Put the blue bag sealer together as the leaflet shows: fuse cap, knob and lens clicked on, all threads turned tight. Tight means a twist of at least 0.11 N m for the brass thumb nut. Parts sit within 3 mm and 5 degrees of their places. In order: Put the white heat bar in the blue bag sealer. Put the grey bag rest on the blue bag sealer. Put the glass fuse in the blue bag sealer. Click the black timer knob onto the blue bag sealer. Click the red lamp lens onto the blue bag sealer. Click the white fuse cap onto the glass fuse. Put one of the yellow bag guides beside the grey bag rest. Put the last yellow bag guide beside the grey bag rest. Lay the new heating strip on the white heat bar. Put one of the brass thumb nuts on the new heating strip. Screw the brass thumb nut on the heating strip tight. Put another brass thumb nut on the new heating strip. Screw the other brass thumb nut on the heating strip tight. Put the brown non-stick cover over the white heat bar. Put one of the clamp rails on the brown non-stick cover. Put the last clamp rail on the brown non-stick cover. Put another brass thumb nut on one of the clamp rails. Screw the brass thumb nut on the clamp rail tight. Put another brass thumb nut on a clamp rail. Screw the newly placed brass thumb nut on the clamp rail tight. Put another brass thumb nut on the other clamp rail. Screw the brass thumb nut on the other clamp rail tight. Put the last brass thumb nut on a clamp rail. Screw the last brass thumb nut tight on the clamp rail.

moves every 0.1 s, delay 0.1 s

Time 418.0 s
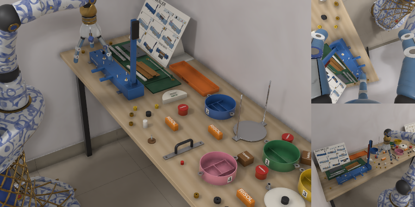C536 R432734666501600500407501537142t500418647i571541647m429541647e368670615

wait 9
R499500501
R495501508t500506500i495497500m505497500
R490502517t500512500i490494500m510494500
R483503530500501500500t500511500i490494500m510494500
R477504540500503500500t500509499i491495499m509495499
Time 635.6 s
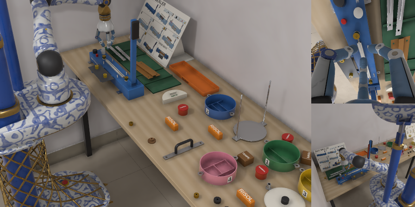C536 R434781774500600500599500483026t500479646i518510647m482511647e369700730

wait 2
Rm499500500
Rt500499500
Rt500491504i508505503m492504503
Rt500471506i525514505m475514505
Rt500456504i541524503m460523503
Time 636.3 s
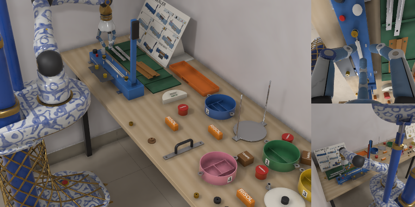C536 R435781774500600500599500484046t500468650i527515650m473516650e369700731

Rt500454497i544525497m457525497
Rt500467495m469518495
Rt500482495i516509495
Rt500492498
Rt500497499m498501499
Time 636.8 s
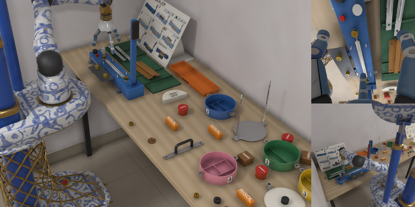C536 R435781774500600500599500484142t500419647i570540647m430541647e369700731

hold
R503498499t500511500i495497500m505497499
R508494498t500513500i490494500m509494500
R519493495500496500500t500511500i490494500m509495500
R535496490500490500500t500507499i491495499m509495499
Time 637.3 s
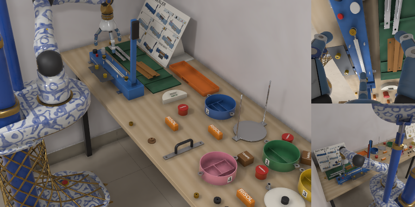C536 R439779773500600500599500487126t500430647i562535647m438536647e372699731

R542498488500481501500t500506500i490495500m509495500
R539499489500470501500t500505500i490494500m509495500e534499502
R534500490500463501500t500505500i489494500m510494500e531500501
R532500491499461501500t500506500i490494500m509494500
R532501491499461500500t500507500i490494500m509495500
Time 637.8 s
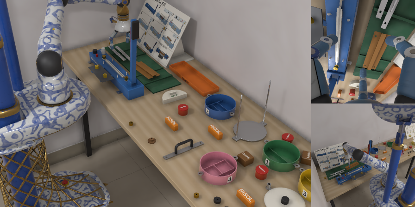C536 R460779768498600498590503543098t500439647i547527647m452528647e391698731

R532503491499462500500t500508500i490494498m510494500
R530508492499462500500t500508500i490494494m510494497e528506499
R529514492498461500500t500509500i490494490m510494493e525509500
R524520493498461500500t500509500i489494488m510494489e521509500
R518526495499462500500t500510497i490494492m510494489e517509501
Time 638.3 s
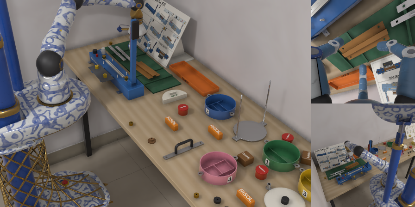C536 R476785763500600495536505593064t500452647i530517637m467519640e406702731

R512532496499467499500t500511492i496498496m509495493e512510502
R506536498499475499500t500512488i497499498m503499496e508512504
R502533499500484499500t500511489i498499499m502499498e505512505
R501523499t500509495m502499498e502509504
R500512500500499500500t500501503i495497498m506497498
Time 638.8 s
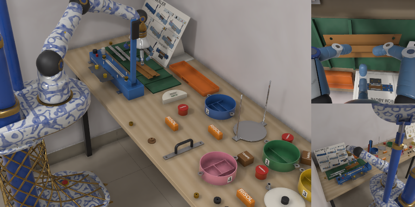C536 R480803762503600494496506600042t500470634i524514632m475514632e411708732

R500504500500500500500t500496502i499499500m501499500
Rt500500498m500500501
Rt500503496i502501501
Rt500504497
R500503501t500503498
